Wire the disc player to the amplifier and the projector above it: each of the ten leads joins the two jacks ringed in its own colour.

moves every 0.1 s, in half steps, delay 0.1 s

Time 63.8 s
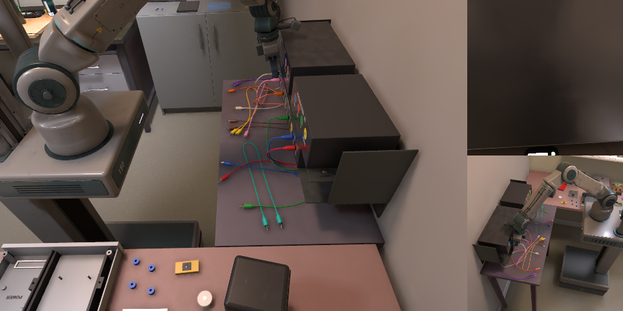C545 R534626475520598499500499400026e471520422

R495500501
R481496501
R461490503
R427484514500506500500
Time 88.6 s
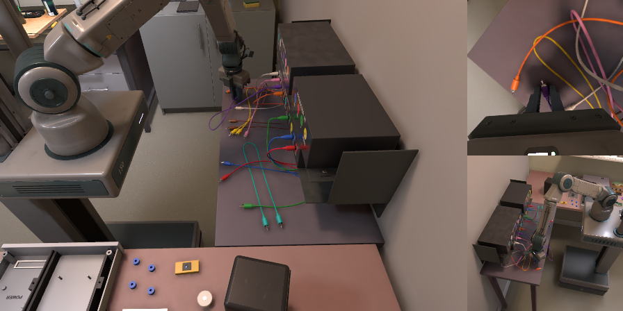C545 R500656486507599508577499436018e474530430

hold
hold
R500504496500500500500
hold
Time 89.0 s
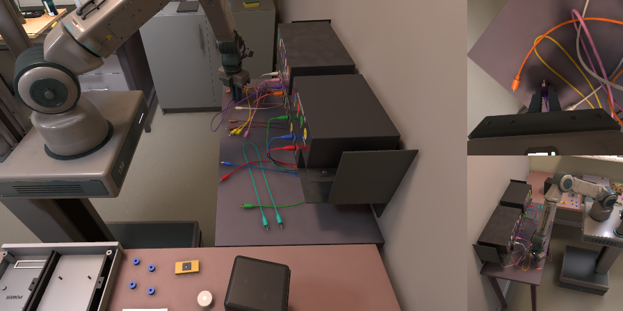C545 R500657486507599507577499436011e474530430

hold
hold
R502486497
R502464497
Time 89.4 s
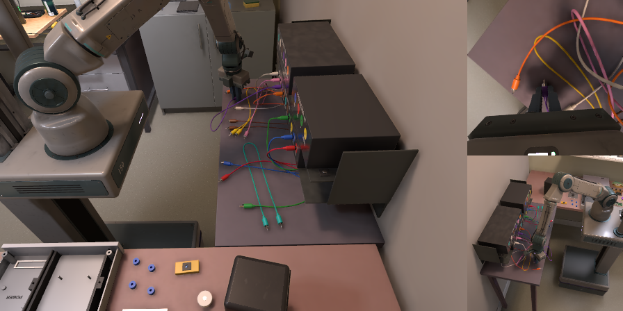C545 R499656486507599508577499436011e474530430

R502424501
R499396497500502500500
R504378493500516496500
R507376483501532491500
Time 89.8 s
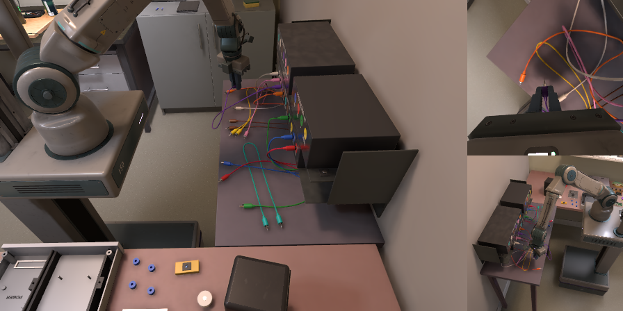C545 R500640485508599507576499435011e471522424

R514384471502552485500
R523394456504568481500e413416487
R532410437509574480500
R540424424513572477500
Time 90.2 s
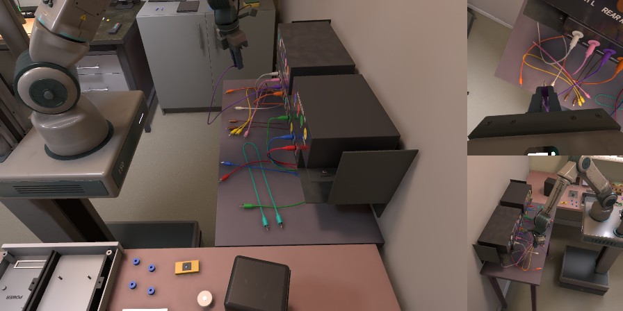C545 R503617478522598504544494410011e457504420

R547438419512564479500
R549448427512552484500
R546466453508530491500
R537484475503512495500
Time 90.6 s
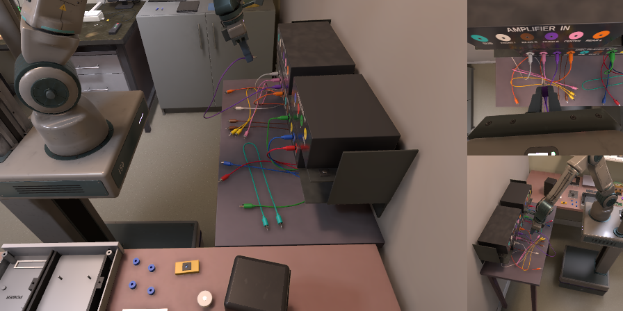C545 R512604463536593501503500400011e444494414

R521496491
R507500500
hold
hold
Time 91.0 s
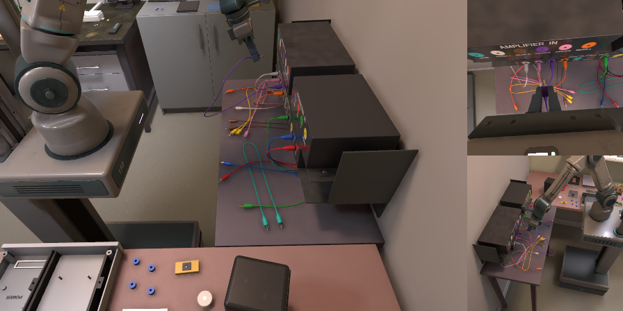C545 R516603461537593500501500400011e445494413

hold
R519498499498500499500
R539498500499502497500
R556500500
R560500500499500497500
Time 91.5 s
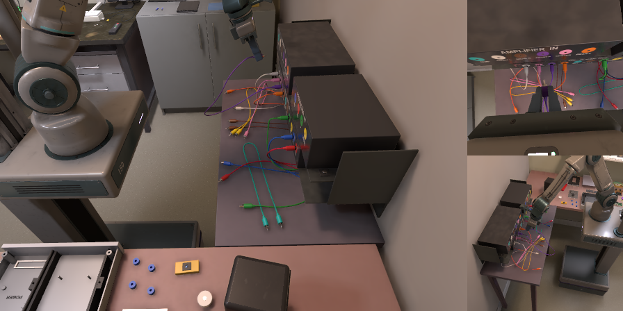C545 R520603461538593500500500400011e447495414

R549498498499500497500
R535498499
R521498500
R516498500
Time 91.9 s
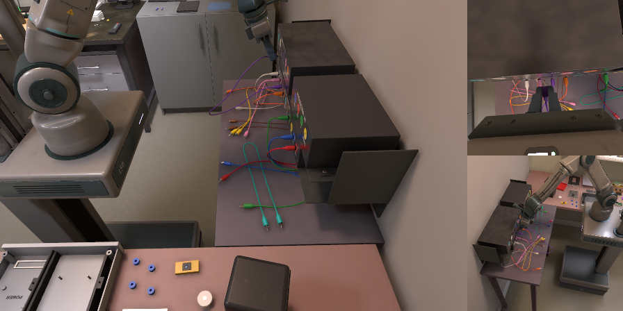C545 R529603461539592499500499400011e452499414

R513500501
R513500501
R520498502
R524498502
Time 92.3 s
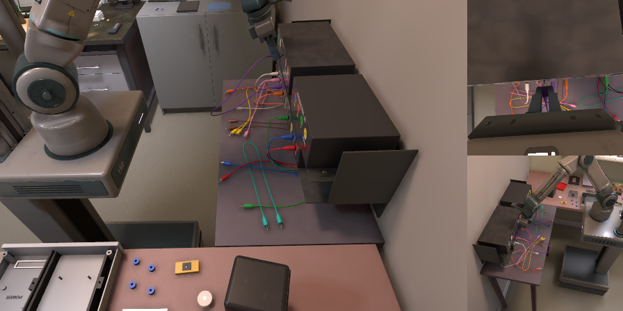C545 R532603461538593499500499400011e454500414

R527498502
R524496502
hold
hold
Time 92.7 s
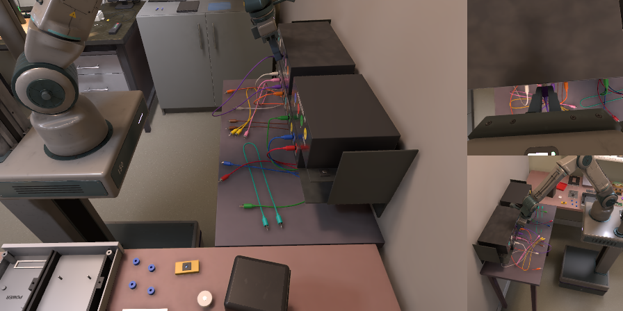C545 R534603461537593499499499400011e456501414

hold
R510498503
R503500502503500495515
R502500501
hold
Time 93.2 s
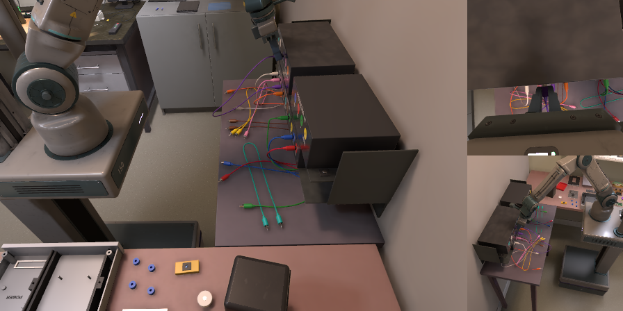C545 R534603461538593499499499400016e455501414

R498498499
R496496500
R482492499
R466484492
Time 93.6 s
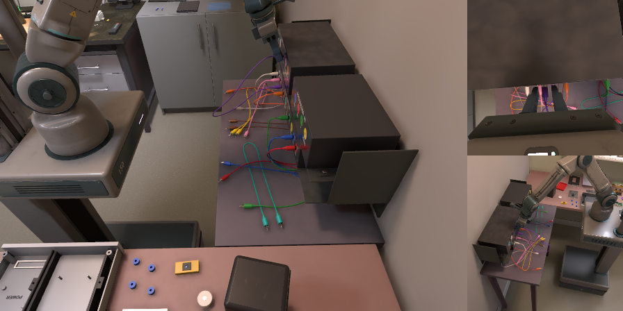C545 R534603461539592500499500400026e455500414

R453478457
R452476419500502500500
R466482383503510502500
R483490370507518504497
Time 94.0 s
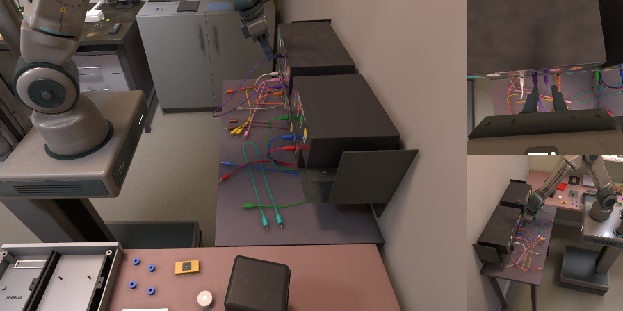C545 R525599453539592500499500400026e447493408

R497496365510528506500
R502500365511536509500
R504500366513542510500
R504500366514544508500e487492458
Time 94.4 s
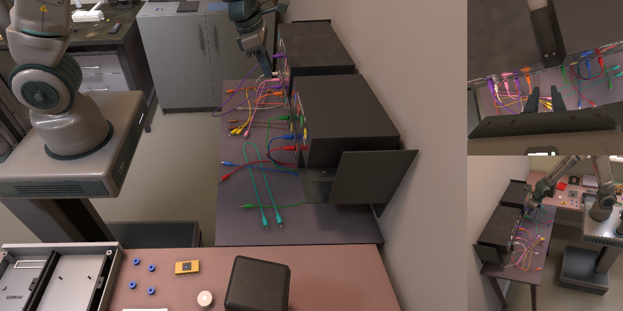C545 R523598425536593499481507402023e441488396

R504500366514546508500
R504500366512546507500
R504500366512546507500
R502500365511546509500
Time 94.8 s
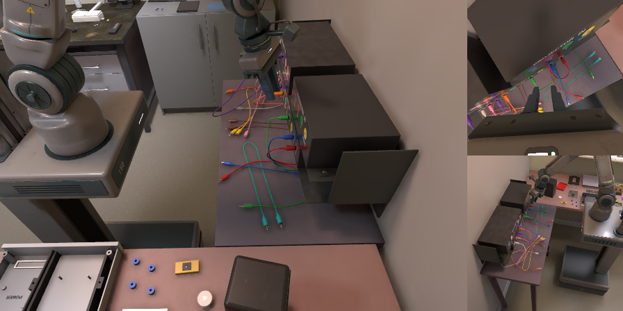C545 R523598398530595498450514415023e438487387

R502504365509544508500
R503512368509546508500
R503534375509546508500
R502560385509546508500
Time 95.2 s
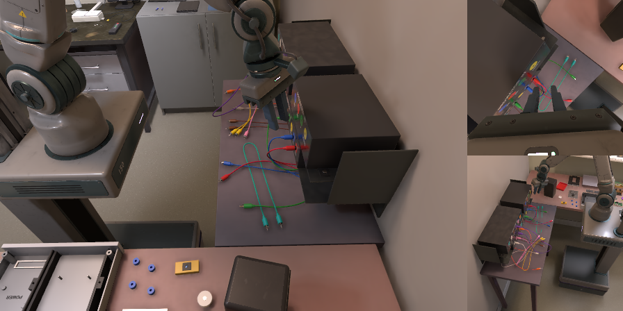C545 R523599370524597497425517436023e440488378

R502590413508546507500
R501612438506546506500
R500626468504540505500e584560486
R501630487504534505500e585566493
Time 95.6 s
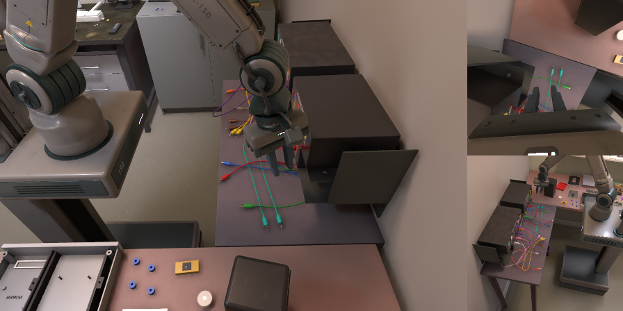C545 R524612352519598497409516462023e452496369

R501624498503524502500
R502612501502514501500
R502582501
R502552501
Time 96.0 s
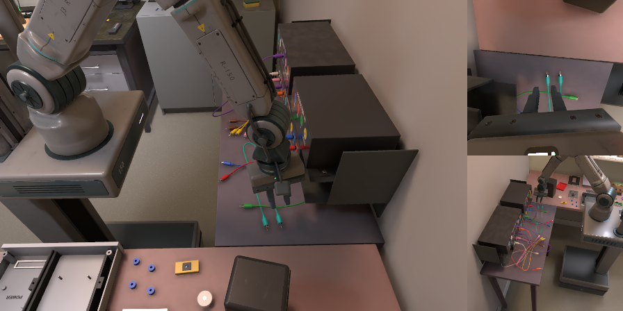C545 R524639349515599496402514483023e468510366

R499522502
R500506500
hold
hold
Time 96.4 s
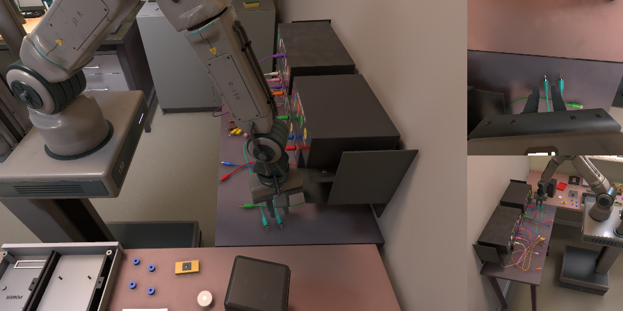C545 R524648349515599496402514484023e472515365

hold
R499510502494502499495
R501520503487502499500
R502528504485502498500
R503528502488502497500
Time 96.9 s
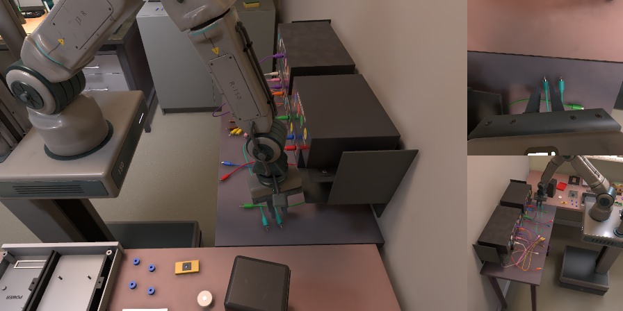C545 R524650350515598491402514484018e474516370

R501524498
R501518498496500500500
R501510498
R500506500
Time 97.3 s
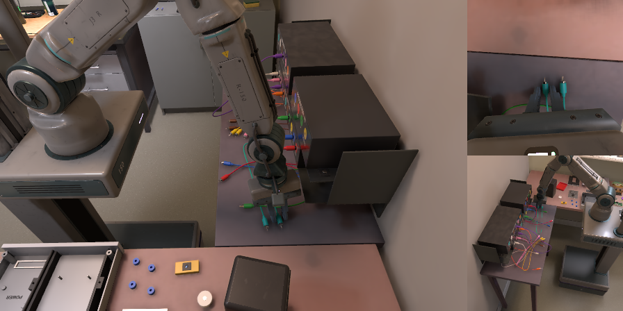C545 R525655350516598486402514484018e478520375

hold
R501502498501500498482
hold
R503502499500500500500
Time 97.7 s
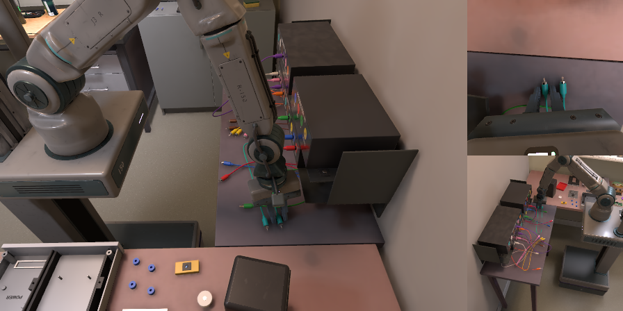C545 R524655350516598485402514484014e479520376

hold
hold
hold
R500484500
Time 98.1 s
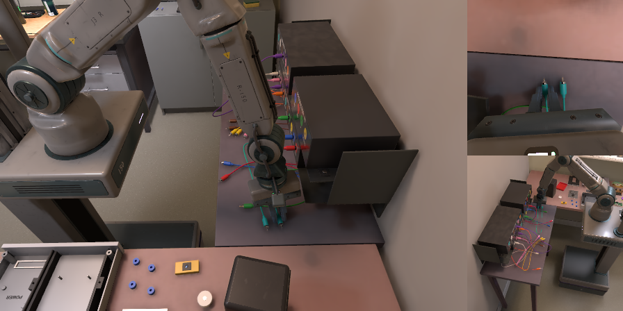C545 R525655350516598485402513484011e479520376

R497460501
R494422499
R489392498
R489374498e425418514
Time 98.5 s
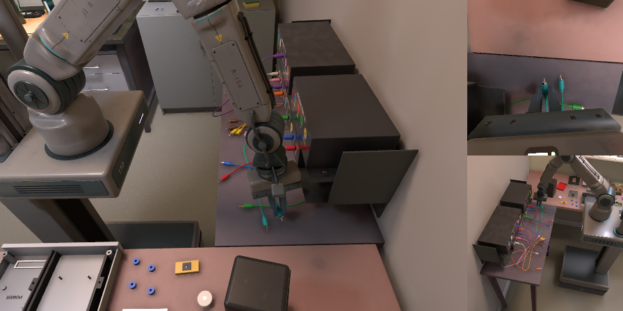C545 R524645349516598485402514484011e474514376

R488370500e420422518
R488368505e417430519
R487370511499498502500e416436518
R485380533499488502500e415444523
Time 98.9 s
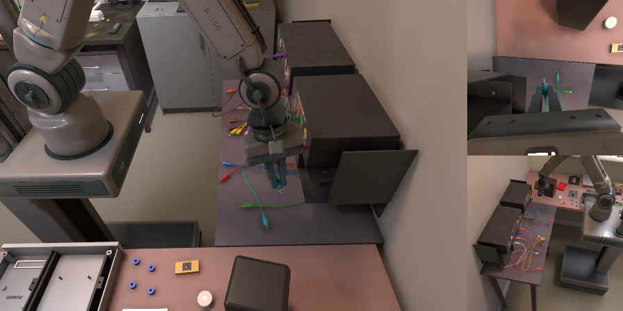C545 R521618350516598485402514484011e458498380

R484394560498476503500
R482426591497460505500
R483454613497450505500
R484480624496444507500
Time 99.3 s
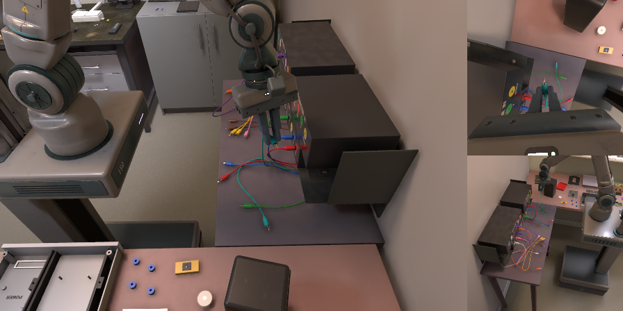C545 R518598364517598487407511464011e441488385

R483494629496442507500
R483500629497440505500
R484500627498440503500
R484500627498442503500
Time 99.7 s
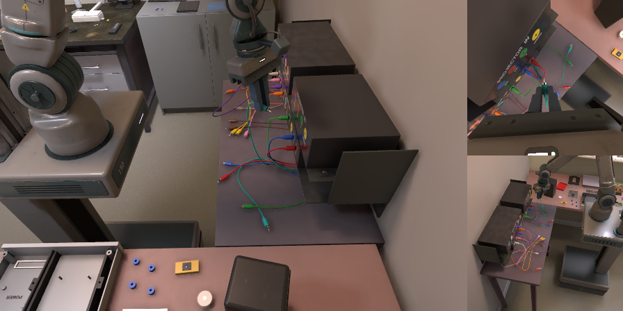C545 R515597391517598491430506429011e436485390

R483502629496442502500
R485508630496442502500
R488518625496442502500
R493546612497444501500e540520539
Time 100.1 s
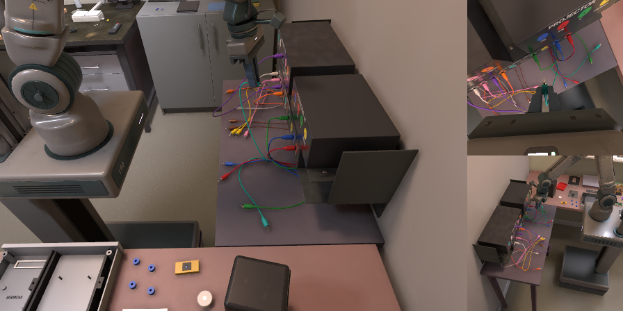C545 R512597414518598495460503408011e436486395

R500576592497448501500
R510596559498460499500
R515598527498474499500
R513578505
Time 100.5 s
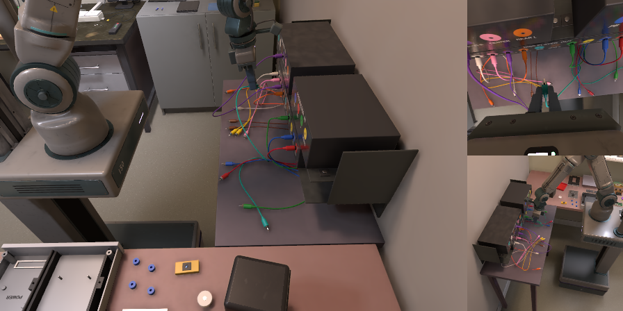C545 R512611433518598499495500400011e447492403

R507550500
R503522499501500498500
hold
hold
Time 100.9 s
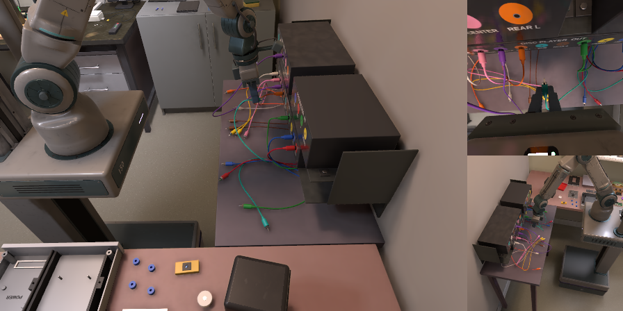C545 R514623434519598500501500400011e455498406

hold
R500500500
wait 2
R521504500
R541510501
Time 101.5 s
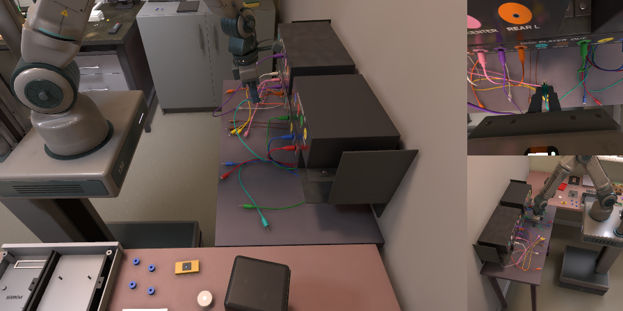C545 R515623434519598500501500400011e454497406

R560514500
R562510501499502497500
R553504500
R536502502
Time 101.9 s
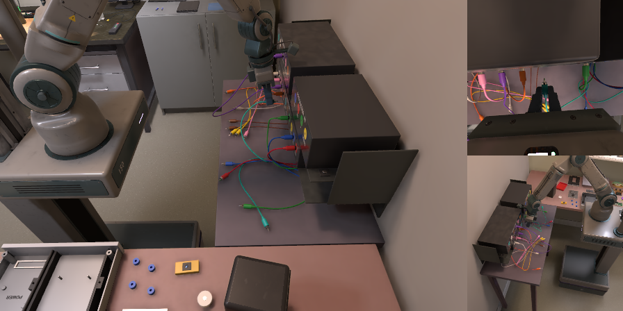C545 R526625434520598499500499400011e461503406

R523500500
R516500500
R513498501
R513498501
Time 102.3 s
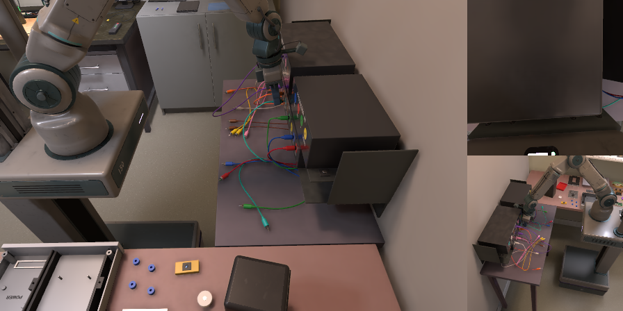C545 R531625434520598499500499400011e464505406

R518498501
R521500500
R523500500
R521500500
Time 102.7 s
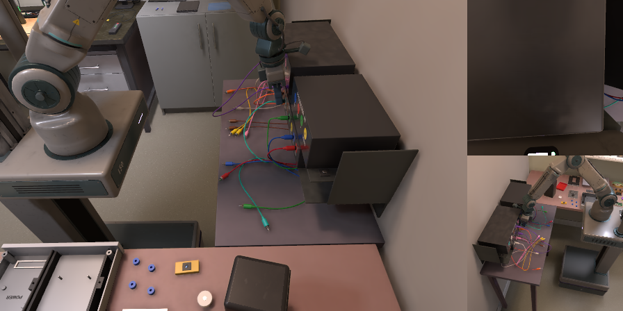C545 R532625434519598499500499400011e466507405

hold
R520500502
hold
hold
R511500502
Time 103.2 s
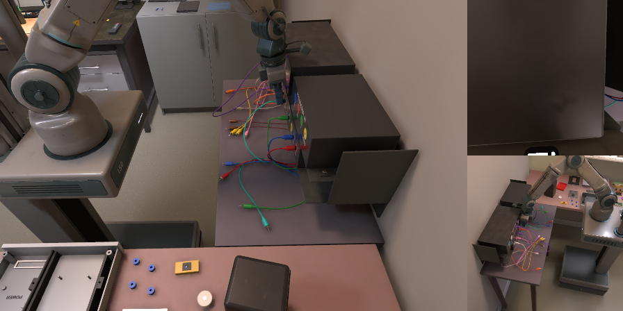C545 R533625434518598499500499400011e466507405

R502500501500498496515
hold
R500500500501500498500
hold
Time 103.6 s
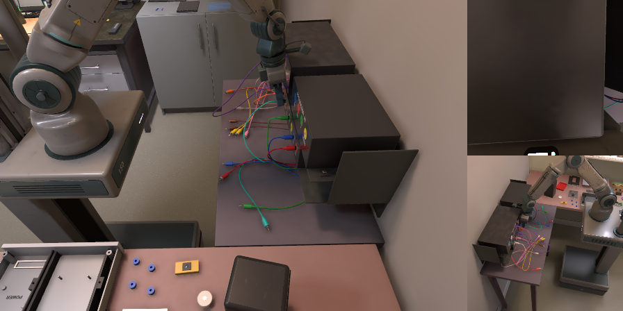C545 R533625434519598499500499400026e466506405

R498496499
R491484499e483486506
R477466500e467472502
R454436499500504500500
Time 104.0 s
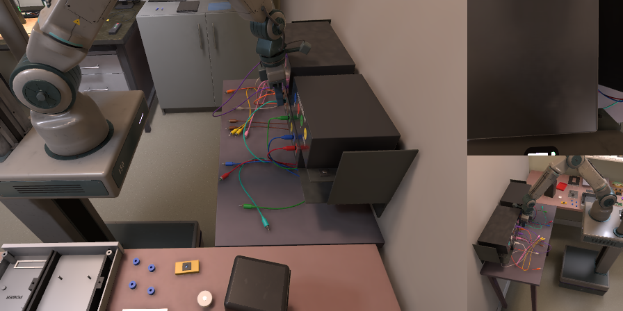C545 R532624434520598499500499400026e465505405

R439412497502514501500
R430404497507540504500
R428414497511568509503
R429446496513586510500
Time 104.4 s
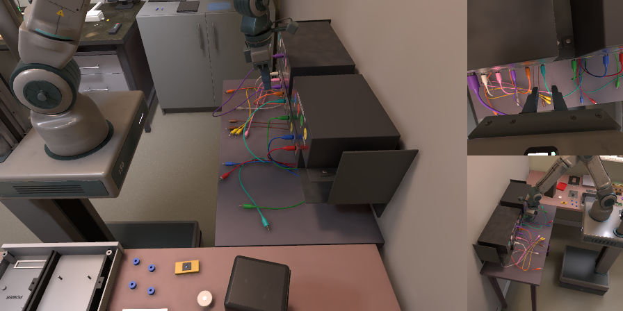C545 R521608434519598499487502401026e450494403

R433486491513594510500
R453540494512596511500
R477580496509596512500
R492604498507596511500
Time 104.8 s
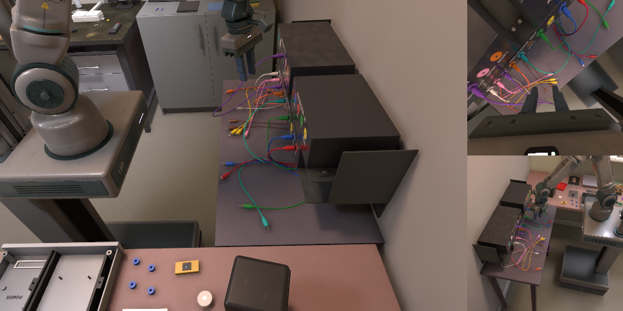C545 R508604433512599499430508429029e441489404

R496606500506598510500
R496604500504598509500e556554560
R498604499502592508500
R500606500499574506500
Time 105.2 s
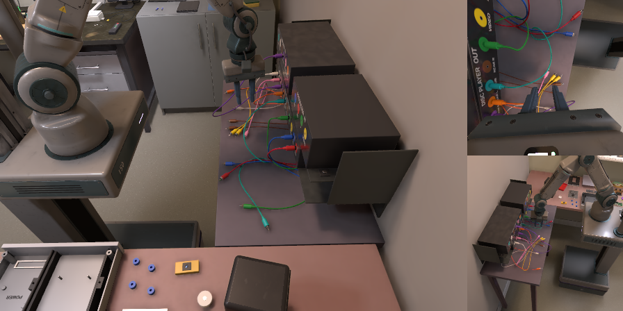C545 R507626433503600498400503491029e453499414

R501602498500554504500
R499578497499530502500
R500550500
R499522502501500498500
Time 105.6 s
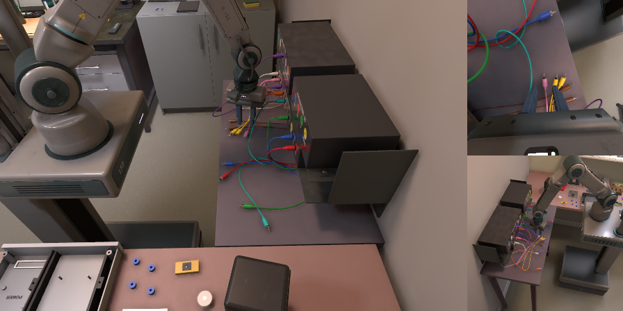C545 R507646432498600497405500531029e463512423

hold
hold
hold
hold
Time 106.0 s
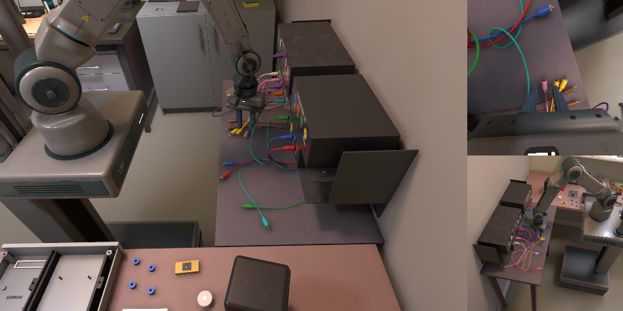C545 R506649433499600497405500532029e465514423

R503510499497500501488
R503520499493500500500
R503528499492502502500
R500530500
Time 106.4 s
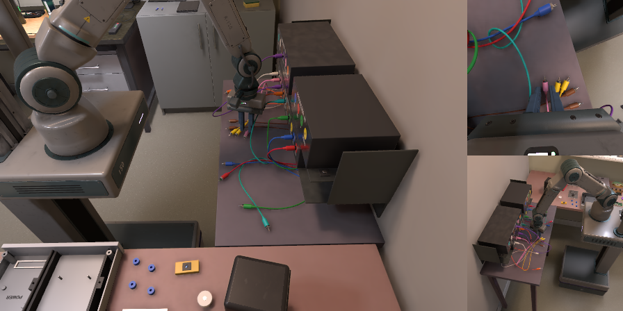C545 R507651433499600494405501532017e466515425

R501524498497500501500
R501518498
R500510500
R500506500
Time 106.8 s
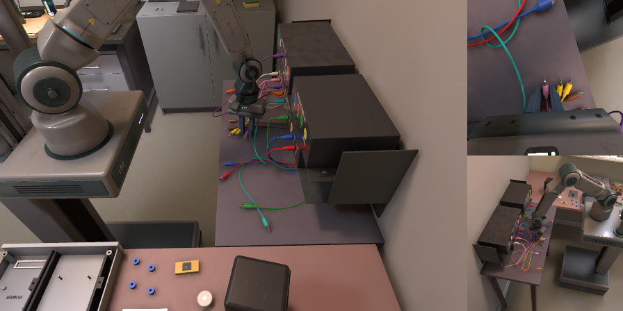C545 R507656433498600492405501532017e467520428

hold
R500502500500502500483
hold
hold
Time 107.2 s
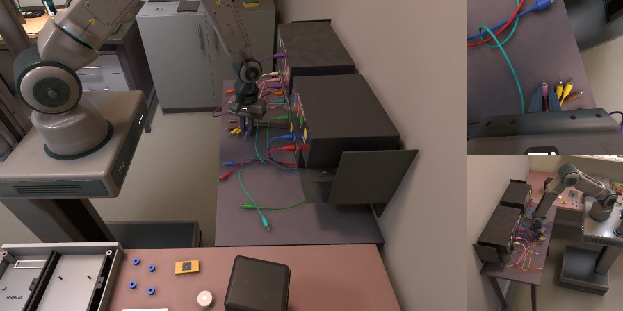C545 R507656433498600492405501533011e468520428

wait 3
R498484499
R496460500
R494422499
R494392499
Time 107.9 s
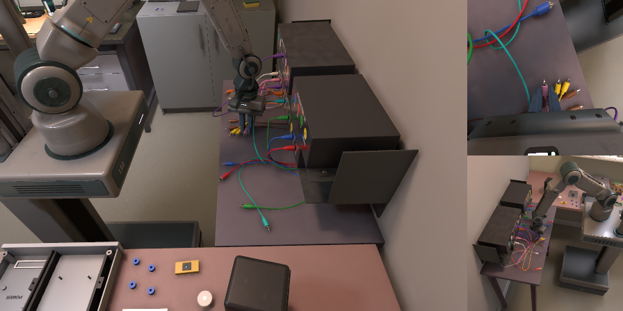C545 R506651432498600492406501533011e466517428

R497374501e430424478
R497370501499498502500
R499368502499494502500
R502372501500486500500
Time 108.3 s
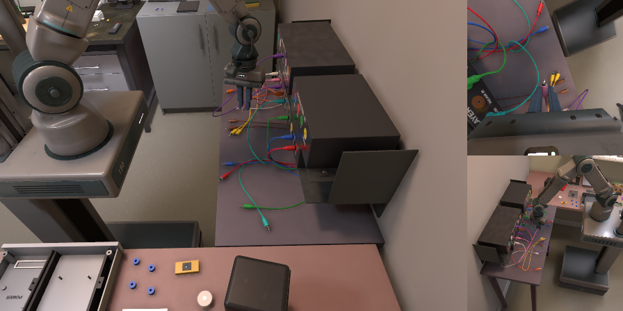C545 R506625433498600492405501532011e453502423

R502396504503452499500
R502424508503416499500
R503444511501398498500
R504450516501394498500
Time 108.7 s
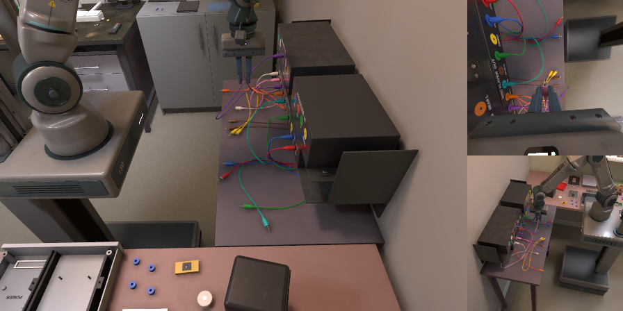C545 R506605434501600494400501491011e442492413

R506458526500394496500
R509466533500394496500e487490486
R511480541496392495500
R512492546494394494500
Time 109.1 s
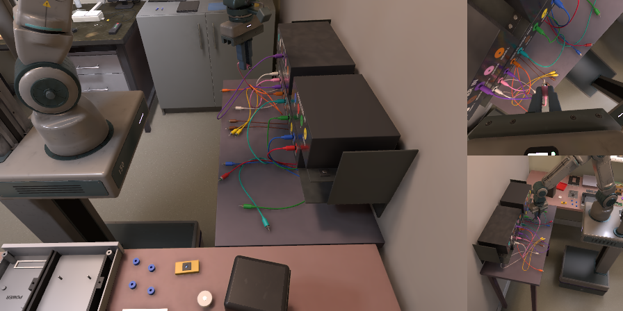C545 R507598438507600497427503432011e439489408

R520504546495402493500
R526510543497414494500
R529514530498442496500
R526518515498472499500
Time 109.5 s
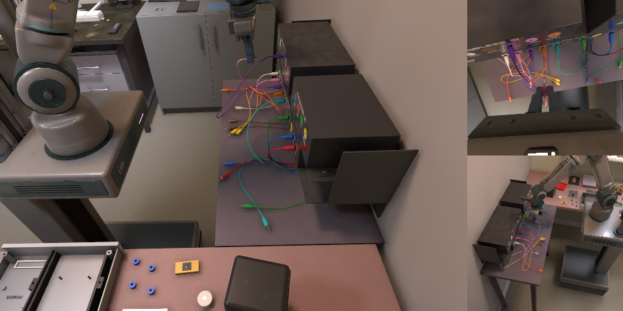C545 R512598448513599500494501400011e442491408

R516512505
hold
R500500500
hold
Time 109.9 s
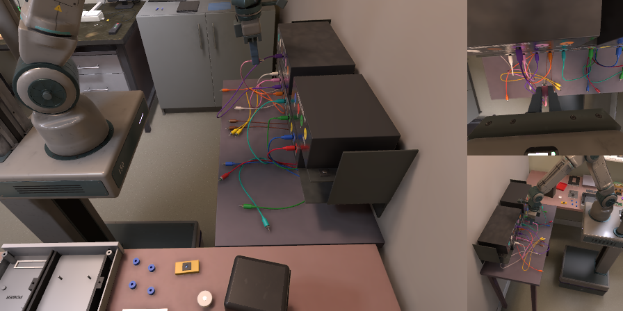C545 R515600449513599500501500400011e446493409

hold
hold
R519504499
R542510499
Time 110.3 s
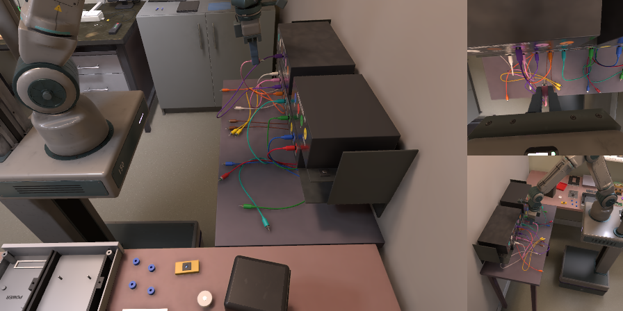C545 R515600449513599500501500400011e446493409

R560512500499502502500
R563510499
R551504499
R535502499
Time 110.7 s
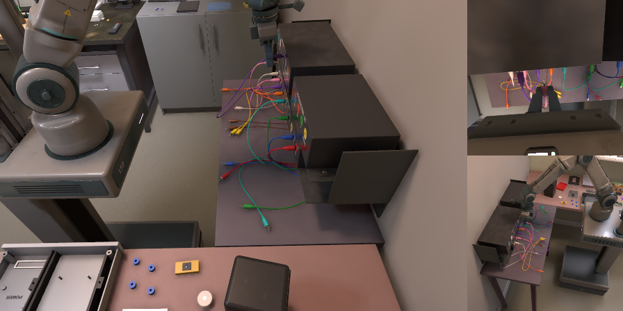C545 R527602449512599500500500400011e454498410

R522500501
R516500500
R513498501
R514498499
